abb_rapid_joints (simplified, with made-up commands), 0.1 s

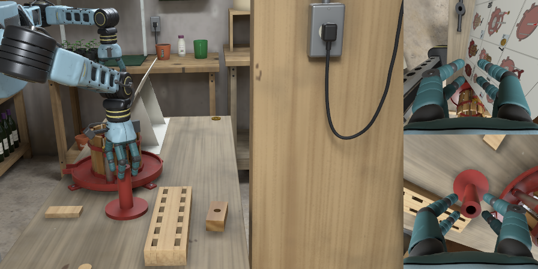R joints 97 62 -121 123 79 -68 -48, 378 -231 120, 0 0 -100, -35 94 0, 42, tips 19 -29 131, 19 29 131, -19 29 131, -19 -29 131. L joints 117 88 -118 128 90 -88 -141, 362 338 231, 0 0 -100, 100 -1 0, 21, tips 18 19 131, 19 -18 131, -19 -19 131, -19 19 131. Torso joints 748. Base. Camera 387 -1365 596, 16 93 -33, 98 -18 -3
T_ROB_R: MoveAbsJ [97.1,61.9,-120.7,123.2,78.8,-67.8,-47.7], v10, fine, tool0;
T_ROB_R: g_MoveTo 42.3;
T_ROB_R: Set_thumb [18.8,-29.2,130.8];
T_ROB_R: Set_index [18.6,29.3,131.2];
T_ROB_R: Set_middle [-18.6,29.3,131.3];
T_ROB_R: Set_ring [-18.6,-29.0,131.0];
T_ROB_L: MoveAbsJ [116.7,88.1,-117.9,127.8,89.9,-88.5,-141.3], v10, fine, tool0;
T_ROB_L: g_MoveTo 21.4;
T_ROB_L: Set_thumb [18.4,19.1,131.2];
T_ROB_L: Set_index [18.6,-18.5,130.7];
T_ROB_L: Set_middle [-18.6,-19.0,130.9];
T_ROB_L: Set_ring [-18.6,18.8,130.9];
Set_torso [747.9];
Set_base [0.0,0.0,0.0];

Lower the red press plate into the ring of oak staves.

T_ROB_R: MoveAbsJ [97.1,62.0,-120.7,123.4,78.6,-67.8,-47.5], v10, fine, tool0;
T_ROB_R: g_MoveTo 33.5;
T_ROB_R: Set_thumb [18.8,-24.3,130.8];
T_ROB_R: Set_index [18.6,24.3,131.2];
T_ROB_R: Set_middle [-18.6,24.3,131.3];
T_ROB_R: Set_ring [-18.6,-24.0,131.0];
T_ROB_L: g_MoveTo 21.8;
T_ROB_L: Set_thumb [18.4,19.2,131.2];
T_ROB_L: Set_index [18.6,-18.8,130.8];
T_ROB_L: Set_middle [-18.6,-19.3,130.9];
T_ROB_L: Set_ring [-18.6,19.6,131.0];
Set_base [0.2,0.2,0.0];
